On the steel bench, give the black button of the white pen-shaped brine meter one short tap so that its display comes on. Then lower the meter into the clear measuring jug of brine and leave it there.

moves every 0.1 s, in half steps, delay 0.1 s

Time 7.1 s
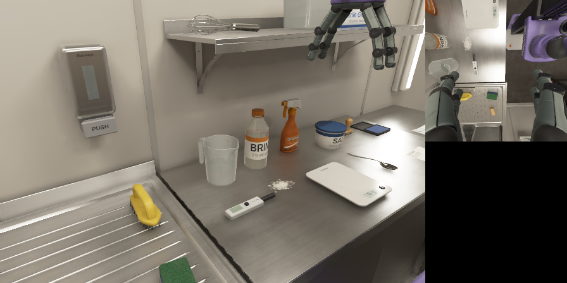C525 R562519394500600500552500415126t518426647i518574647m482574647r482426647e611493337

hold
R495510503500506500500t500506500i500494500m500494500r500506500
R484526508500518500500t500512500i500489500m500489500r500511500
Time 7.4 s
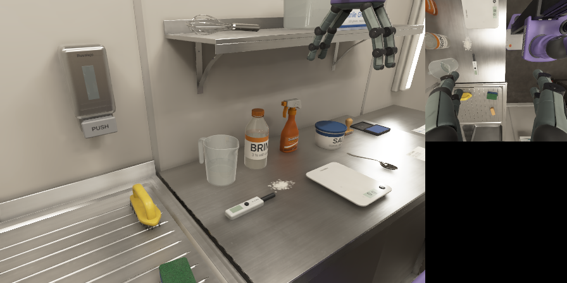C525 R562520394500600500551500414126t518428647i518572647m482572647r482428647e611493337

R474548515499540503500t500511500i500489500m500489500r500511500
R463566520500564504500t500509499i500490499m500490499r500510499
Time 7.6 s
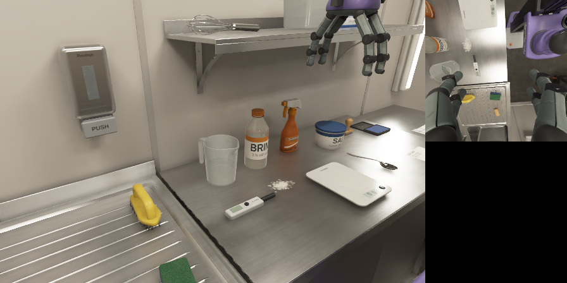C525 R560523395500600500543500410113t518435647i518565647m482565647r482435647e610493337

R459576521500580504500t500506500i500489500m500489500r500511500
R456582523500586504500t500505500i500489500m500489500r500511500
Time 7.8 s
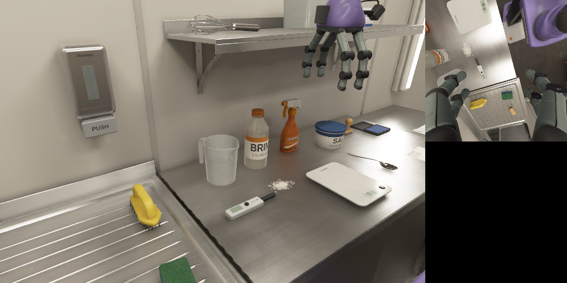C525 R556531398498600500517500401102t518441647i518559647m482559647r482441647e609493338

R456586523501590506500t500505500i500488500m500488500r500512500
R457586520501592506500t500507500i500489500m500489500r500511500
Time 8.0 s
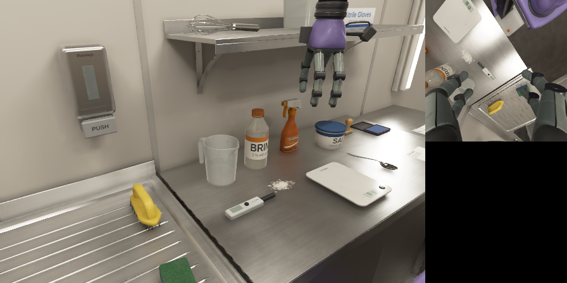C525 R550541400497600501483500402092t518444647i518552647m482552647r482448647e608493339

R458586520503592505500t500508500i500489500m500489500r500511500
R458588520504590505500t500508500i500488500m500488500r500512500
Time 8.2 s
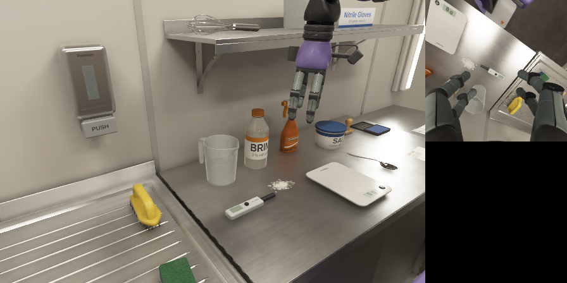C525 R544553403495600503442500419077t518450647i518543647m482543647r482457647e604494340

R460588519504590505500t500509500i500495500m500495500r500505500
R463590520506592504500t500509500i500495500m500495500r500505500
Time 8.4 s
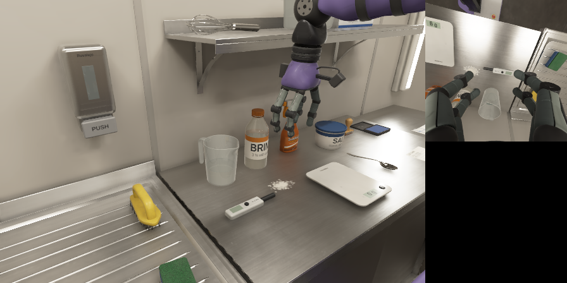C525 R541561405495600506423500436068t518454647i518538647m482538647r482462647e602494341

R465592519505592502500t500509500i500497500m500497500r500503500
R466592516505590502500t500503500i500493499m500493499r500507499
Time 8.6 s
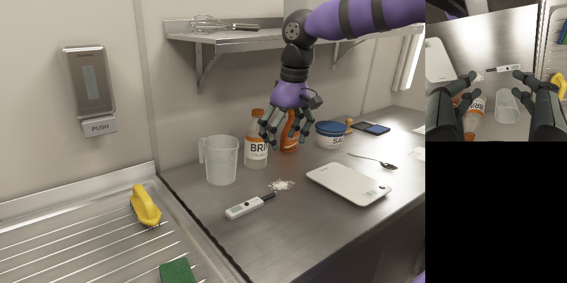C525 R537571407497600509406501467060t518460647i518536647m482536647r482464647e598495343

R467592515505590502500t500515497i500476494m500476494r500524494
R469592514506592499500t500501500i500498500m500498500r500502500
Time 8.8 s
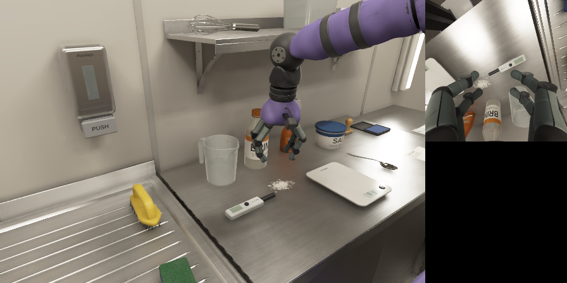C525 R533582409501599511400500501053t518463647i518532646m482532646r482468646e591497345

R473594513506592499500t500500501i500507501m500507501r500493501
R476596511506590499500t500496501
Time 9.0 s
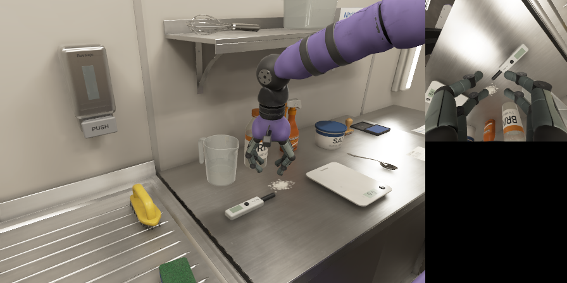C525 R529595411507599513410501544046t518466647i518528646m482528646r482472646e579501347

R484588508504582498500
R489576505504568498500
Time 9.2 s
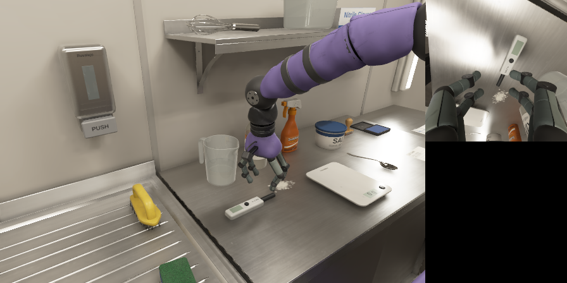C525 R528603411511599512424500565051t518466647i518533646m482533646r482467646e574504348

R495558503502546499500
R498540501502522499500
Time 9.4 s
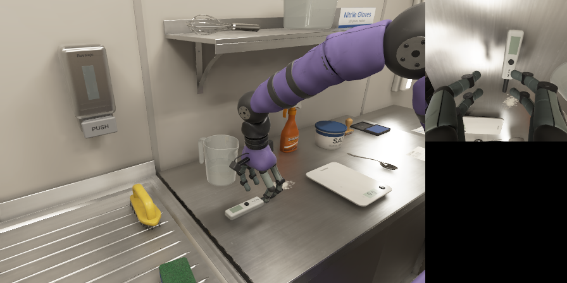C525 R527611412514598510441500581052t518466647i518534646m482534646r482466646e566508350

R498522501
R500508500500500500500
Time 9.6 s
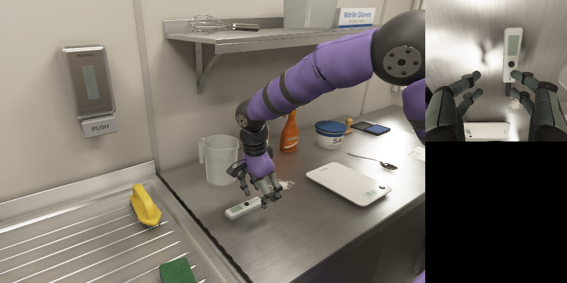C525 R527615412515598509446500584052t518466647i518534646m482534646r482466646e563511350

hold
hold
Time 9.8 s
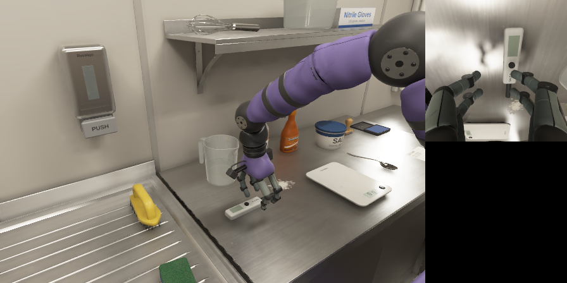C525 R527615412515598509446500584052t518466647i518534646m482534646r482466646e562511350

hold
R500506500500502500500
R500514500
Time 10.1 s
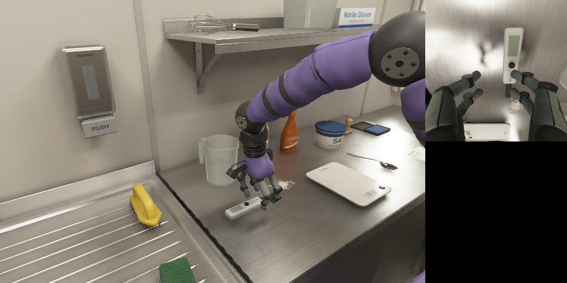C525 R527615412515598509446500584052t518466647i518534646m482534646r482466646e562511351

R500516500
R500512500
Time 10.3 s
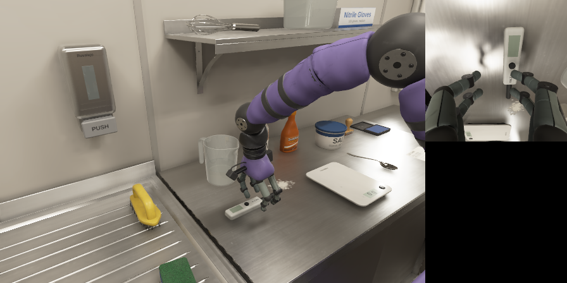C525 R527617412515598509447500585052t518466647i518534646m482534646r482466646e561512351

R500512500
R500514500
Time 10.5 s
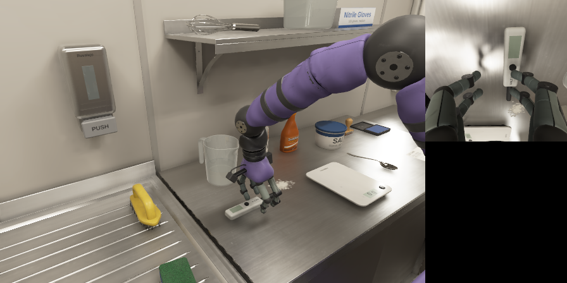C525 R527618412515598509447500585052t518466647i518534646m482534646r482466646e561512351

hold
Ri500501501
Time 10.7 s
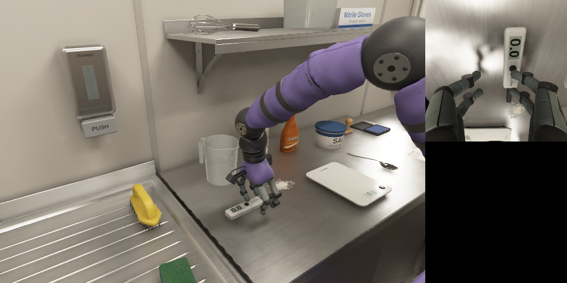C525 R526619412515598510447500585051t518466647i518533646m482534646r482466646e560513351

R502494499
R502482499
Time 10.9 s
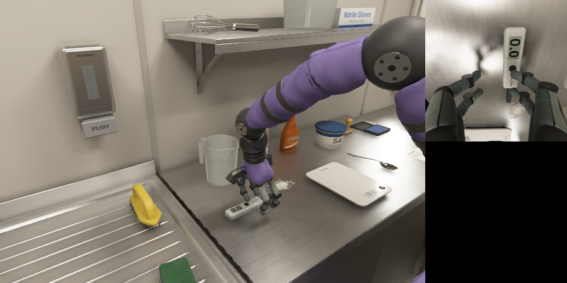C525 R526620412514598510447499585052t518466647i518533646m482534646r482466646e561512351

R500484500i500501501
hold
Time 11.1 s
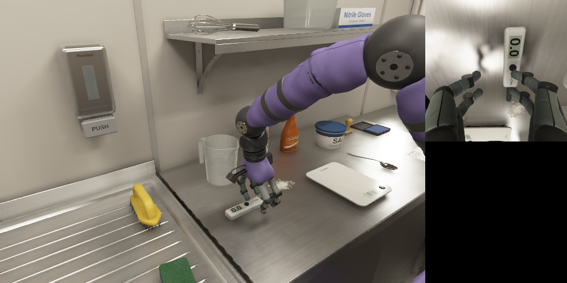C525 R527618412515598509447500585052t518466647i518534646m482534646r482466646e561512351

hold
Ri500499500
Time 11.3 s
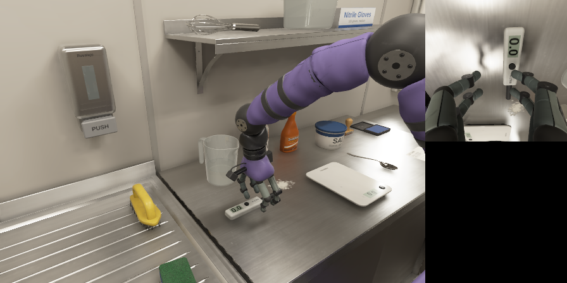C525 R526617412515598509447500585053t518466647i518535647m482534646r482466646e561512351

R497498499
R486498498
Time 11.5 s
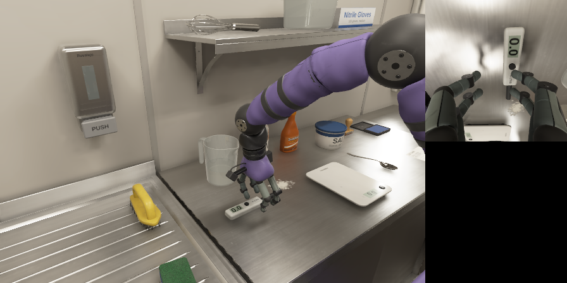C525 R526617412515598509447500585053t518466647i518534647m482534646r482466646e561512351

R470500497
R454500497
